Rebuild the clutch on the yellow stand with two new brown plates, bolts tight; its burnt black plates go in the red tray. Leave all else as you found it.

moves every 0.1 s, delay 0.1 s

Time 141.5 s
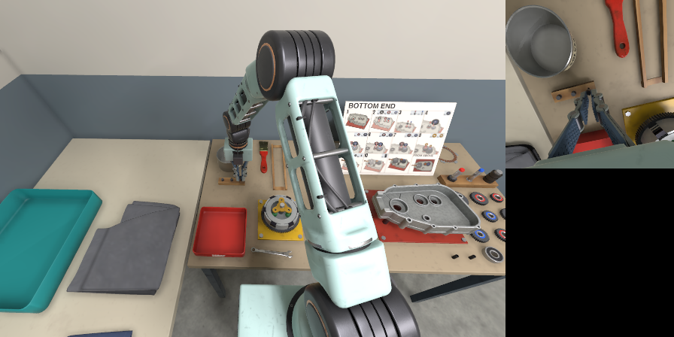C551 R484673386499600500600501497009e511537334

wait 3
R500501500
R500503500
R500505500
R499506500
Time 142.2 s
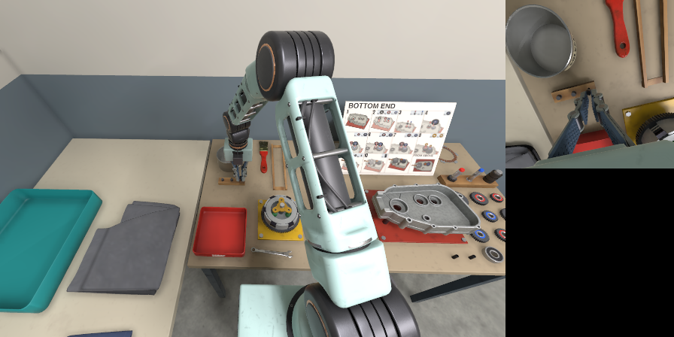C551 R484673386499600500600501497009e511538334

R499506500
R500506500
R500505500
R500505500
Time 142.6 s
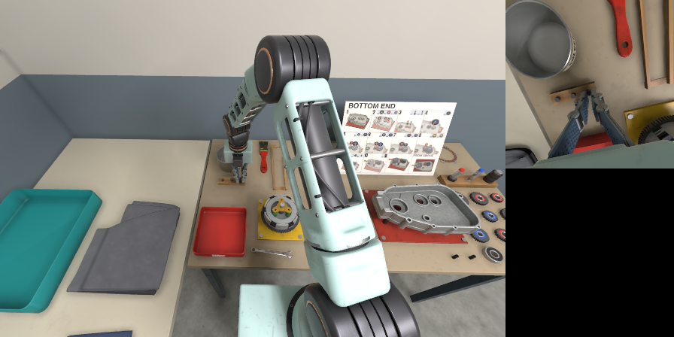C551 R484676386499600499600501497009e510540335

hold
hold
R500500500500500500510
R500500500500500500507
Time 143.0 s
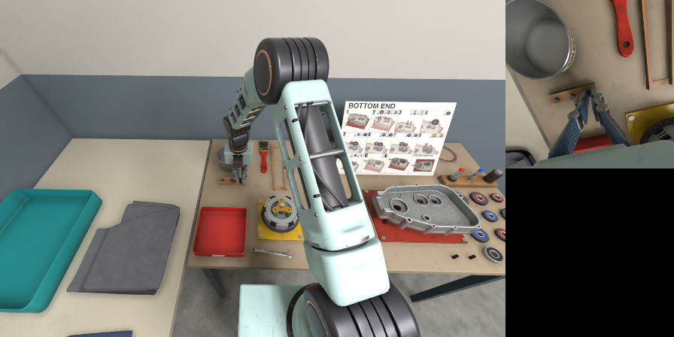C551 R484677386499600500600501497009e510540336

hold
hold
hold
hold
R500491500500500500507
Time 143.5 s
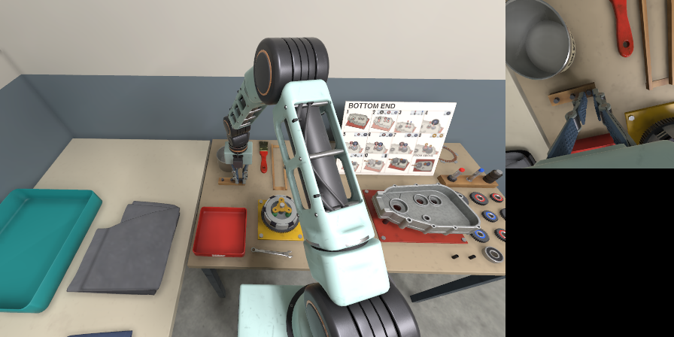C551 R484677386499600500600501497016e510540336

R501479499
R504466496
R509460491
R516459484
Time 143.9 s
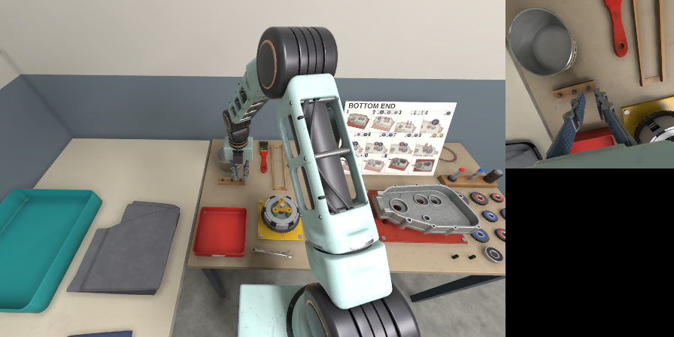C551 R485669385499600500600501497023e512534332

R523463477
R527470472
R530476469
R532481467
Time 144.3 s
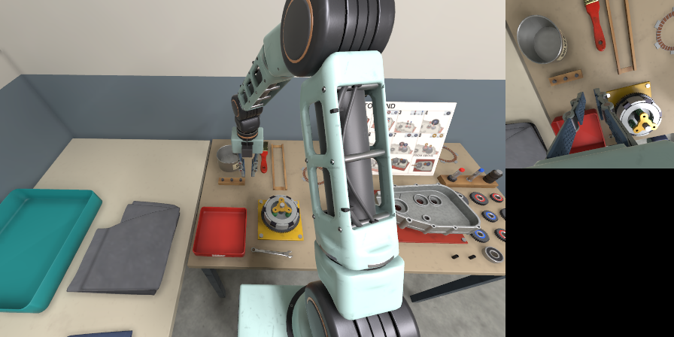C551 R494653376499600500600501497023e519520320

R534483465
R534486464
R534490464
R533498466
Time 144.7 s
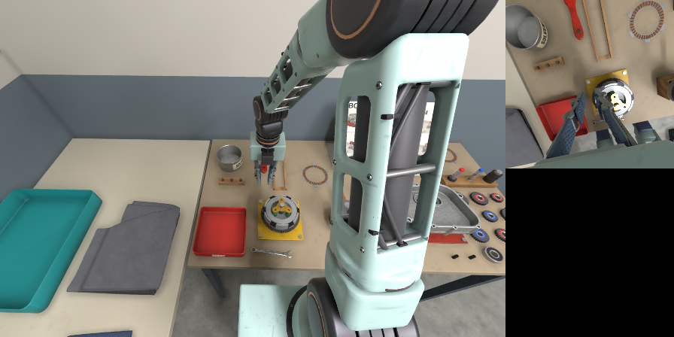C551 R510645359499600501600501497023e528507302

R531506469
R521514479
R509518490
R502513497
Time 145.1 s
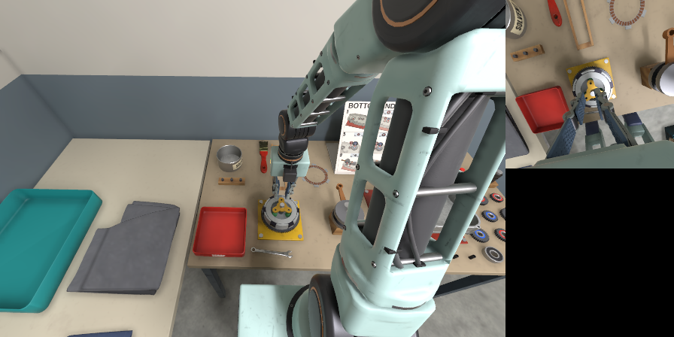C551 R520647349499600501600501497023e531505299

hold
hold
hold
hold
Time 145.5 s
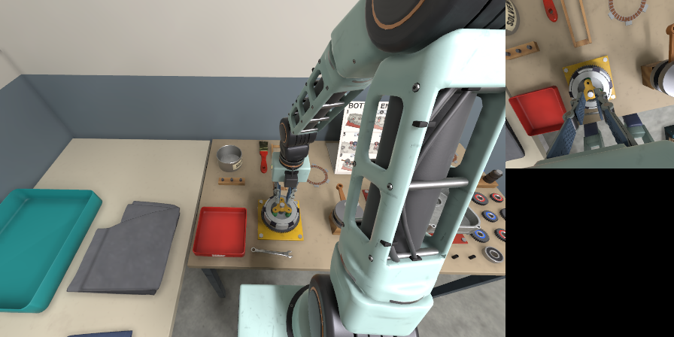C551 R521650348499600500600501497023e531506301

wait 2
R501507501
R501514501500501500500
R500516500
R500514500
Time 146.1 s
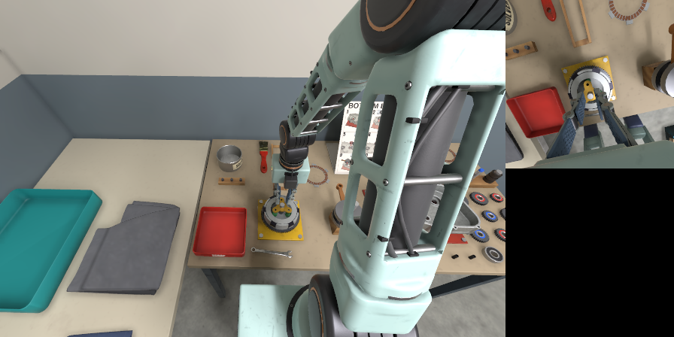C551 R521653348499600500600501497023e531508304

R500508500
hold
hold
R500499500500500500486
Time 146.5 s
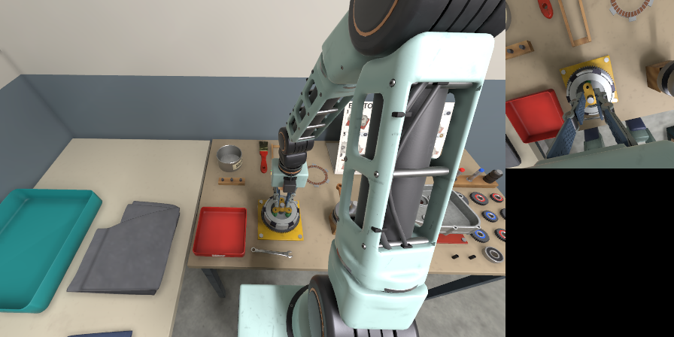C551 R521657348499600500600501496023e531510307

R500500500
hold
hold
hold
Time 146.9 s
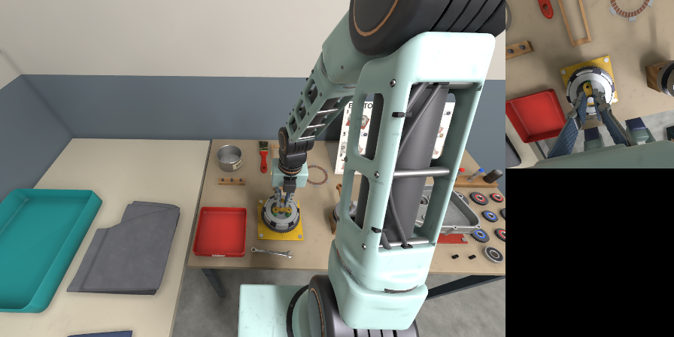C551 R521657348499600500600501496015e531510307

hold
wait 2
R499490500
R496480502
R485477510
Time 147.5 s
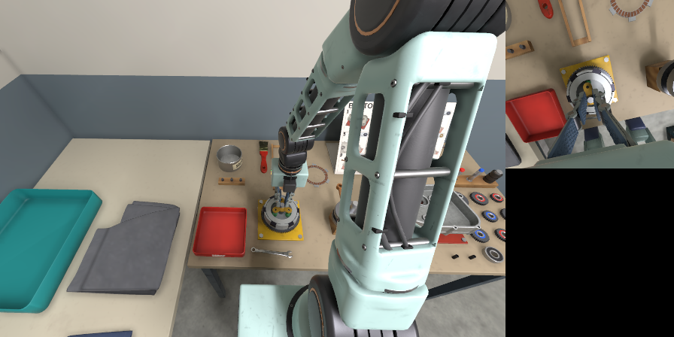C551 R521656348499600500600501496015e531509305

R473481519
R464495526e489507514
R461510527
R460519528
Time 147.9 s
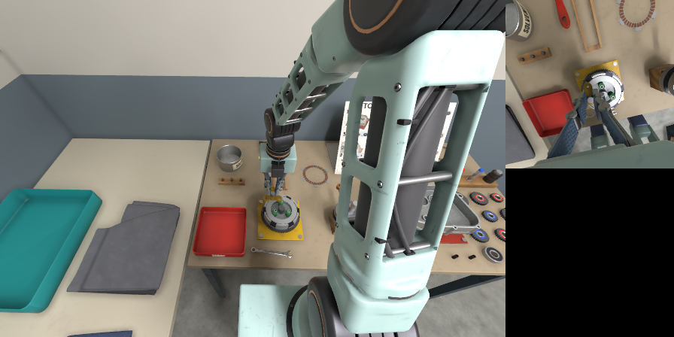C551 R508649357500600499600500496015e525511309

R461522527
R464526525
R468532522
R475538518
